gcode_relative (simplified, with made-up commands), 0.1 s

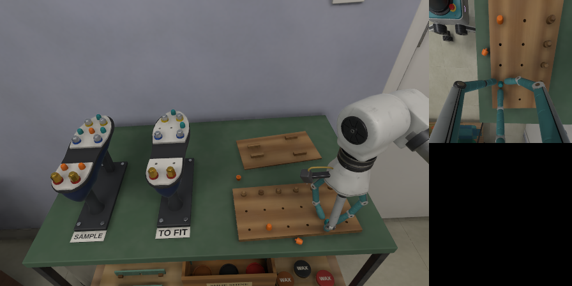R 418 -415 24, 0 0 -100, 88 -47 0, 21, tips 0 -17 199, 15 8 200, -15 8 200. Base. Camera 88 -177 590, 74 3 -67, -2 -100 -6

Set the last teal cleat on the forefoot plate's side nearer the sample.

G91 G1 X0.5 Y0.0 Z0.0 A0.0 B0.0 C0.0 S21.4
